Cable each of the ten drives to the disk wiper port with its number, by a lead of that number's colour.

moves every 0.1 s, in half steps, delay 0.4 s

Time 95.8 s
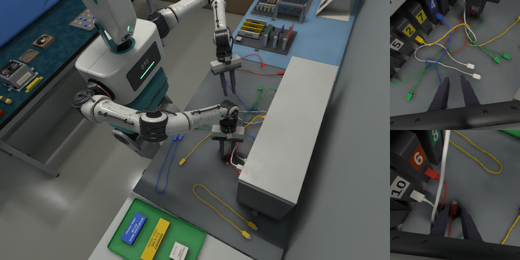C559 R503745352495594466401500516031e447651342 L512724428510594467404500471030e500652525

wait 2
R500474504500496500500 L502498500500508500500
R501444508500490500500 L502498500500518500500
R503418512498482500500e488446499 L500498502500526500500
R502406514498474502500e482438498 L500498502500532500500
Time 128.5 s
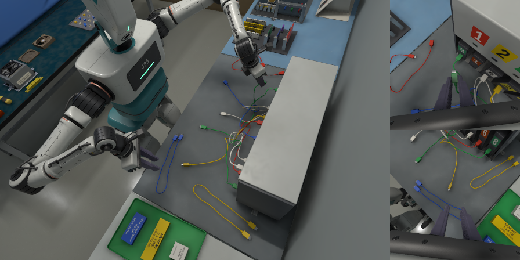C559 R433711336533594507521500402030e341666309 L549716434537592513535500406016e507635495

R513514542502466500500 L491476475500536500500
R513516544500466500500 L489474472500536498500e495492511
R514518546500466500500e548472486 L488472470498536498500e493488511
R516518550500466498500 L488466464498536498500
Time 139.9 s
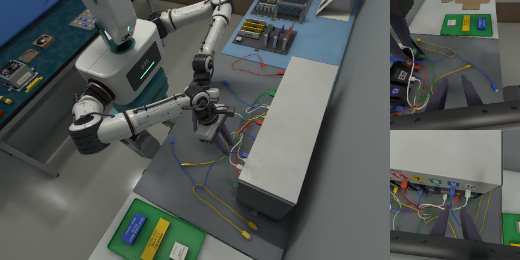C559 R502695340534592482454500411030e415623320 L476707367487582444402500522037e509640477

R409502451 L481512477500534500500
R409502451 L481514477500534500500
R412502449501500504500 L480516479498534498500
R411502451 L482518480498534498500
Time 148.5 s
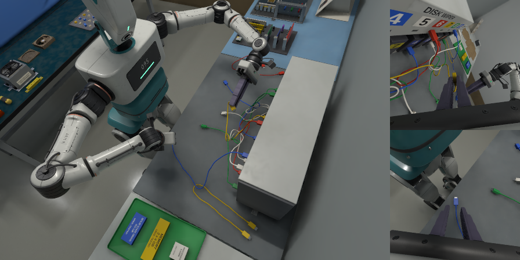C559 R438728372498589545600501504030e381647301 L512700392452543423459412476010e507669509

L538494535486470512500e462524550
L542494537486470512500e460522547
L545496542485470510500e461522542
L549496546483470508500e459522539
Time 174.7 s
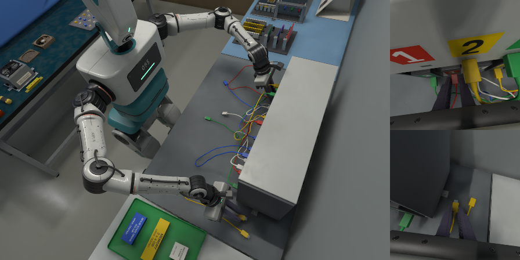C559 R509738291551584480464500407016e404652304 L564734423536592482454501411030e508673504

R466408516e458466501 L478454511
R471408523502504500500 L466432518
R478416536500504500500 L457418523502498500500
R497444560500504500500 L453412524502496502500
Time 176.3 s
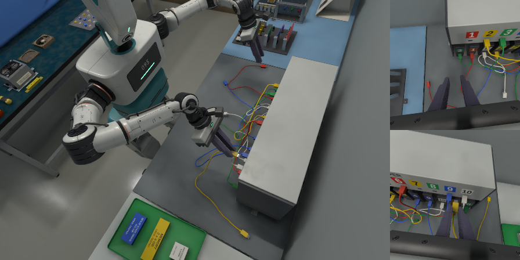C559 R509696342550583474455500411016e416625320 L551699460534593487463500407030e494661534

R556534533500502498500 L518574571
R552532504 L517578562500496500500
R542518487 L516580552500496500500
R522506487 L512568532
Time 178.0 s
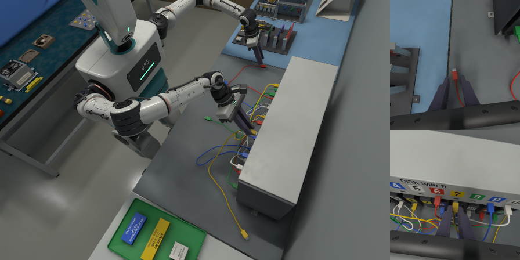C559 R528703362549583473453500412016e436629336 L561738492533594490470500405030e481665546

R524500489497500496500 L502510500
R528500485497500492500 L502506498500500500470
R534498482497500490500 L502504498
R537498480495498489500
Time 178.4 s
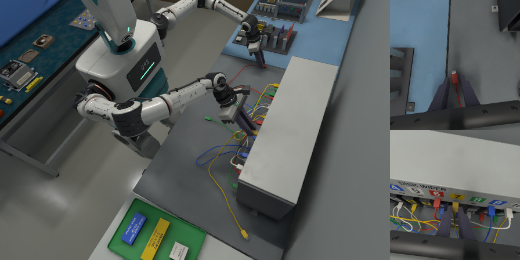C559 R530703361549583474454499411016e437631336 L563745491532594489469500405030e483667544

R537498478
R535500480
R526500485499500494500
R515500492500500496500e498494502
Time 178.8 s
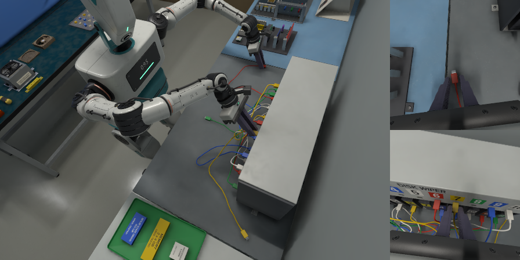C559 R531703361550583473454499411016e438632337 L563745491533594489469500405017e483667544

R509500495500500496500
R502500498500500498500
hold
R502500500
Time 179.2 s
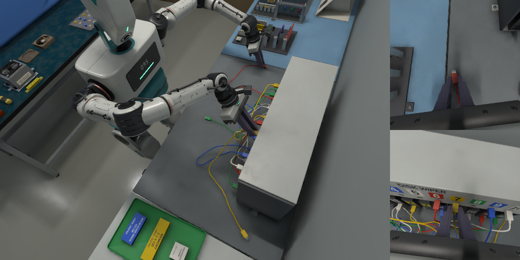C559 R531703361549583474454499411016e437631337 L563745491533594489469500405016e483667544

hold
hold
R502500500500500500514 L500482502
L496456501500502500500
L491430495
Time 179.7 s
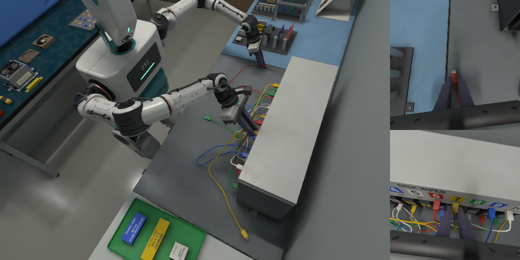C559 R531703361550583474454500411016e437630336 L563745491532594489469500405016e483667544

L488414486500502498500
L489412472500504498500
R496498500 L489416456500504500500
R485484506 L491422444498506498500e526490481
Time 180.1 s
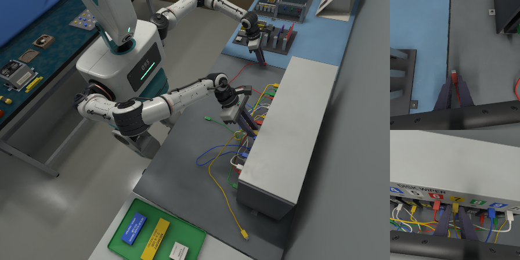C559 R531703361550583474454500411030e437630336 L562736491533594489468500405016e481665546

R468468516500498500500 L491426438498508498500e531488478
R445468536500492502500 L492428435498508498500
R427478550501486504500 L492432433499508496500
R426496557503480508500e472478484 L491440426499508496500
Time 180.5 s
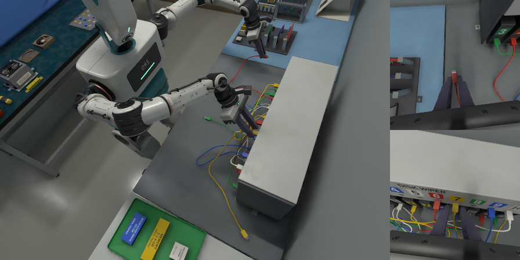C559 R529701361550583474454500411030e436629336 L560717482534593487465500406016e484663544

R434512564505474511500e481490488 L490448420498508498500
R444520564504468513500e491502489 L490462414498506498500
R453520557504468513500e495506489 L491478410498506498500
R455522553503468512500 L491492406
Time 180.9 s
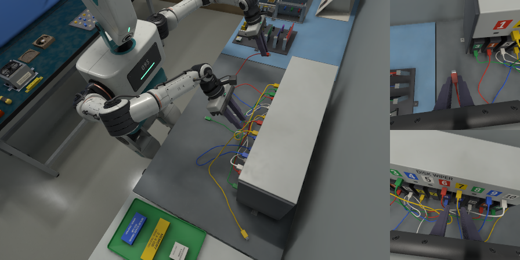C559 R515697371550584480463499407030e430623333 L557702467535592484459500409016e492662536

R455522555502466514500 L495506407500504498500
R454522559502466514500 L514524417
R450524562501468512500 L532536435498502498500e524508451
R445528570501474510500 L539532458e517504464
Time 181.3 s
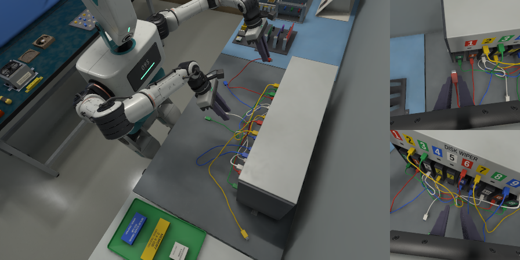C559 R504701384545589493487499401030e428624331 L555696447536592482455500411016e501660523

R447532570499478508500 L537518476
R463532556499486506500 L524506489
R479528536500492504500e519502523
R492516517
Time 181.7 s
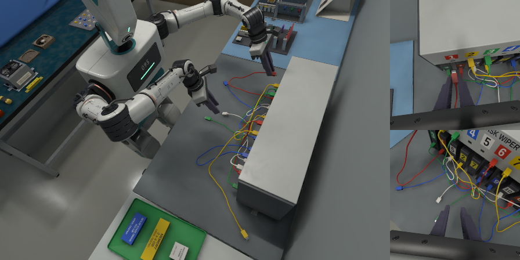C559 R493707398537593504511500401030e431626332 L561702432536591482454501411016e507661511

hold
R500500500
hold
hold
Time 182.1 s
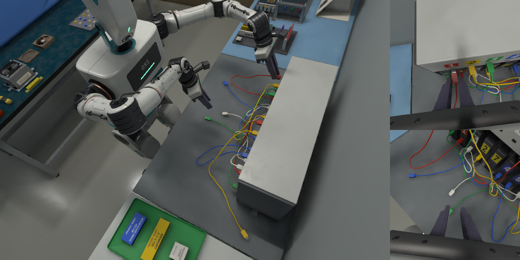C559 R487712407534594506518499402030e435627337 L564703431537591481454500411016e508662509

L504500499
L508500497502500502500
L511500495
L511500495
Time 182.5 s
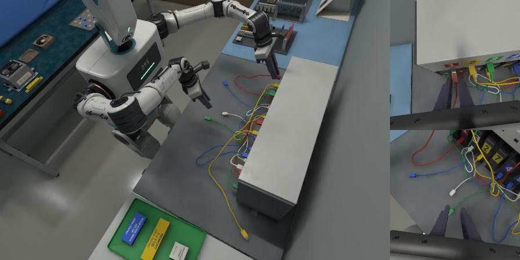C559 R487712407534594506518500402030e435627337 L564703431537591481454500411016e508662509

L511500493
L515500492
L521500491499500496500
L528500487497500494500
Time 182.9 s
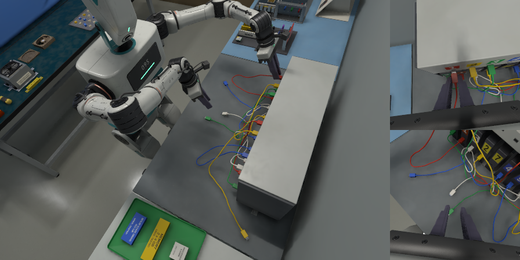C559 R487712407534594506518500402030e435627337 L565703430536592482454501411016e509661507

L532500484495500489500
L537500480494500487500
L536500482
L534500482
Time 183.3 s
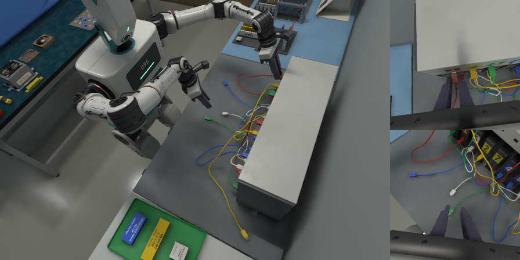C559 R487712407534594506518499402030e435627337 L567703430535592483453501412016e509661505

L526502487493500491500
L513502494495500493500
L506502497497500496500
L500502498498500498500
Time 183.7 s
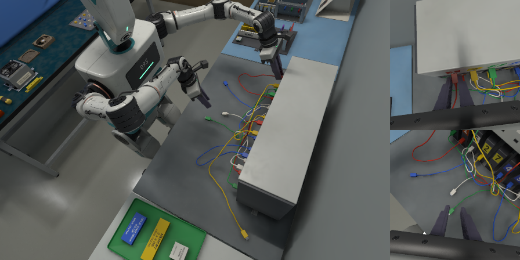C559 R486712407534594506518499402030e435627337 L567703429535592483453501412016e509661504

L498502498
L500502500
hold
hold
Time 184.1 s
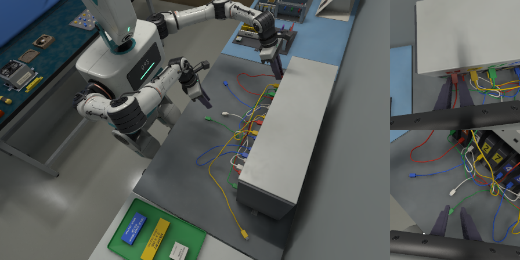C559 R487712407534594506518500402030e435627337 L567703429535592482453501412016e509661505

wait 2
L498500500
R500502500500494500500 L498500500500500502514
R502506498500486500500
R502510496500478500500
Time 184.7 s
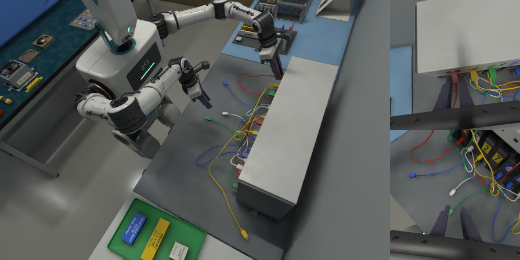C559 R487712407534594506518500402030e435627337 L567703429536591482453501412016e509662506

R502512498500470500500
R502512498500466500500 L500500500
R502510498500464500500
R502508500500464500500 L494490503500498500508
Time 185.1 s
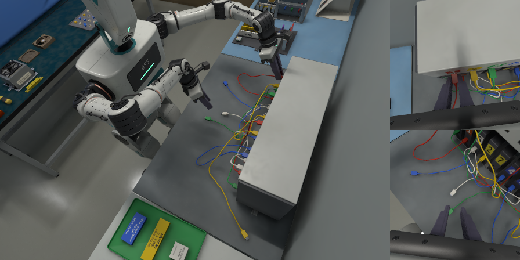C559 R487713407533594509528500404030e435629335 L567703429535592481453500412026e509662506

R502506500500464500500 L479470509
R500506500500464500500 L461462521500490500500
R500506500500464500500e496518487 L441472535502476500500
R500506500500464500500 L437486539502468500500e488490533
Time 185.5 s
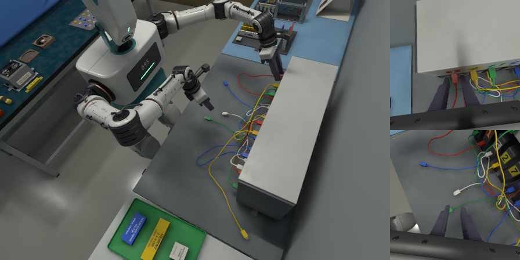C559 R488716406529594518553500415030e434635330 L567702430535592482454500411038e509661506

R500506500500464500500 L445500536500466502500e491494523
R500506500500464500500 L458508531500464504500e494496513
R500506500500464500500 L466512528500464504500
R500506498500464500500 L469512524502464502500
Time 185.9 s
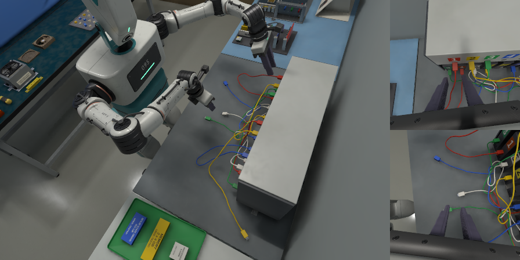C559 R488717406523594525574500433030e433639327 L555696436538592488468501405038e507659512

R500506498500464500500 L471512523502464502500
R500504500500464500500 L475510521500464502500
R500504502500464500500 L477510519500464502500e503498494
R500504502500464500500 L478510517500466502500e500486496
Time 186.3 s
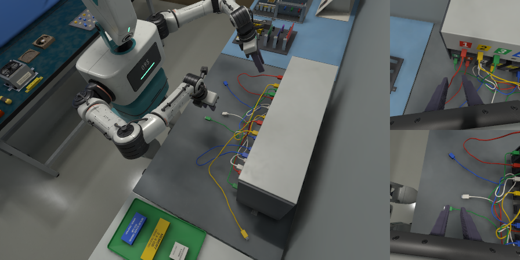C559 R488718406515594531590500456030e434645325 L547698443539592498495500400038e506659514

R500506500500464500500 L480512518500466502500e500482496
R500506500500464500500 L479510520500464502500e501482494
R500504500500464498500 L480508518500464502500e498474498
R500506500500464498500e512512514 L478510517500466502500e498478498
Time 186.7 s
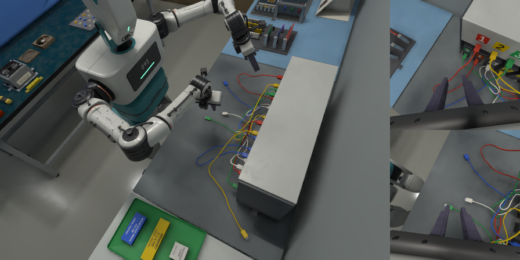C559 R488719406506594534598500483030e436649326 L542701447537592508522500403038e506658513

R500504500500464500500 L480508516500466502500e498480500
R500504500500464500500 L480510518498464502500e498480498
R500508500500464500500 L480510518498464502500e498484500
R500506500500464500500 L478510517500466502500e498482500
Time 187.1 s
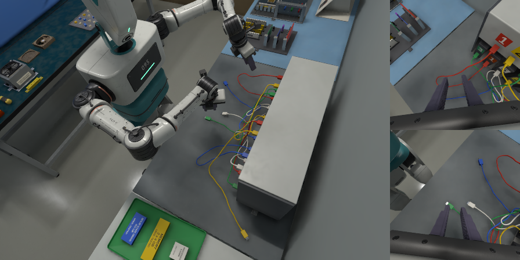C559 R488721406498594534600500507030e438652328 L538703451533593517545500411038e506654513

R500506500500464500500 L475510519500466500500e496480501
R500506500498464498500 L475512521500464500500e495484505
R500506500498464498500 L475512523498464502500e493484507
R500506500500464500500 L471514525498464502500e491482511
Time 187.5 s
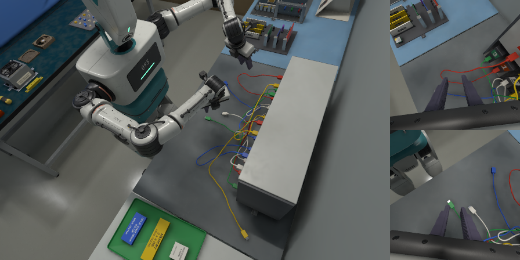C559 R488722406487594532593500538030e442655333 L532705455526593525570500428038e506649512

R500508500500466500500 L469514526500466502500e490484515
R500510500500466500500 L464518532500466502500e487486521
R500512500500464500500 L457524539498464500500e484496532
R498516500500466500500 L457526541498470500500
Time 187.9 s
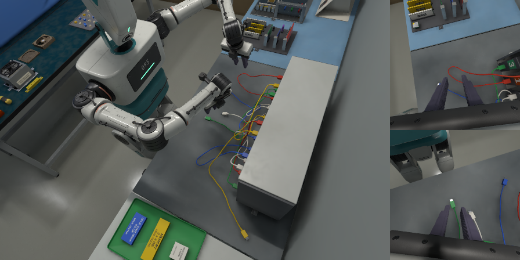C559 R488723406480594528581500559030e445656337 L527707459519594530585500447038e505646513

R498524500500468500500 L467528536500478502500
R498536502500476500500 L481522524500486502500
R498546502 L493510509500494500500
R498538502 L498502502
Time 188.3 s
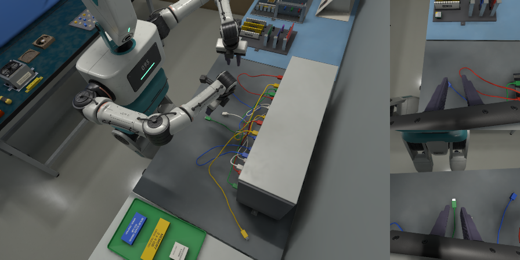C559 R488725406473594521562500579030e448658343 L519712467510594533596499472038e502644518

R500518500
R500504500
hold
hold
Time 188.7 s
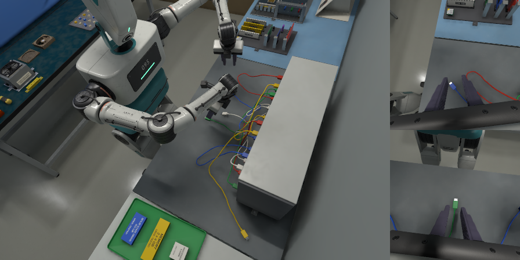C559 R487734407470594517550500587030e450664347 L515716471507594533598500480038e500647523

R493522505500498500500
R485544510500496500500e498516500
R485544510500494500500
R493530507
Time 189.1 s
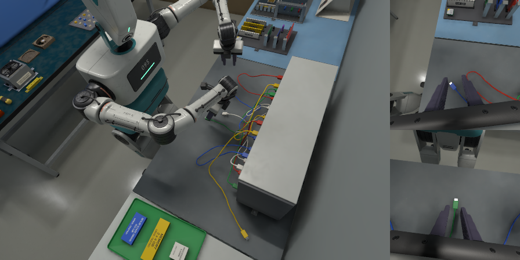C559 R487735407470594517550500586030e450664347 L515716471507594534598500480038e500647523

R498522504
R498514502
R500508500
R500504500
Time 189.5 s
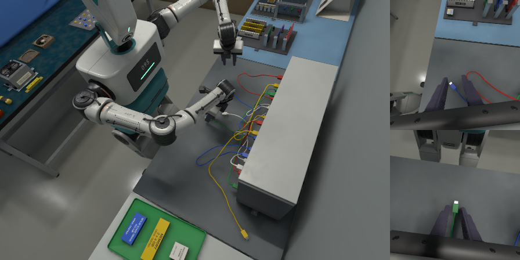C559 R484743409469594516547500588030e450668348 L515716471507594533598500480038e500647523

R500502500
R500500500500498500470
R500500500
hold
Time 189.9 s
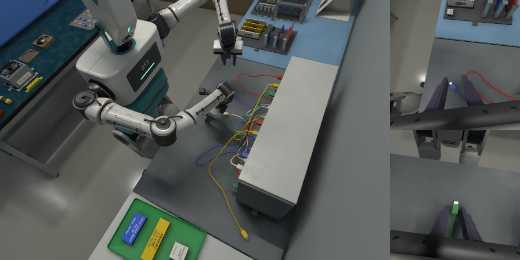C559 R484745409470594516547500588030e450669348 L515716471507594534598500480038e500647523

hold
hold
hold
hold
